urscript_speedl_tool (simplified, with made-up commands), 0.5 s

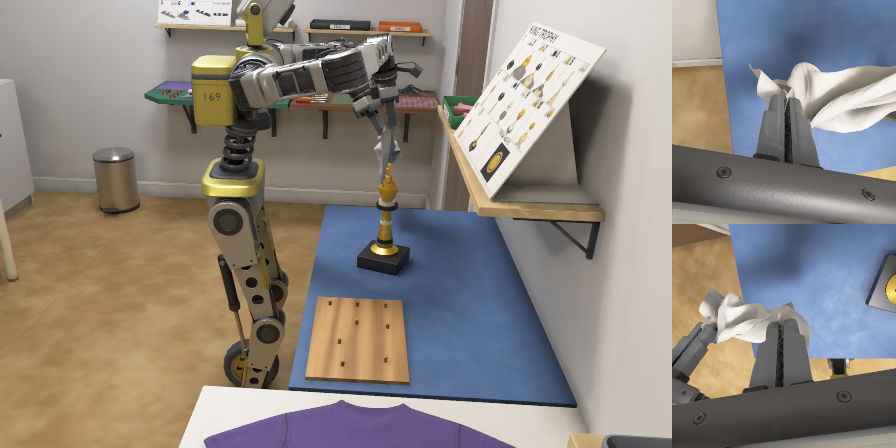R 163 408 1622, 23 95 20, 4 20 -98, 2. L 154 487 1767, 50 82 -26, -37 -8 -93, 3. Base. Camera 751, 1 41 91, 100 -2 0

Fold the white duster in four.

right: speedl(in_tool([0.014, -0.020, -0.029, -0.21, -0.03, -0.06]), a=5)
right: rq_move(255)
left: speedl(in_tool([-0.007, 0.019, 0.043, -0.27, 0.24, 0.52]), a=5)
left: rq_move(255)
set_base([0.000, 0.000, 0.000])
